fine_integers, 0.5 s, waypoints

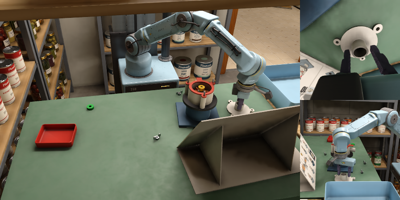R 615 341 41, 0 -1 -100, -91 42 0, 46. Base. Camera 1390 -173 721, -78 14 -61, 17 98 1
61509,34145,4099,16919,-26450,92,4570,0,0,0

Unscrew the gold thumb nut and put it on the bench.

60896,22202,17242,10426,-29650,55,3070,-9,-11,-4
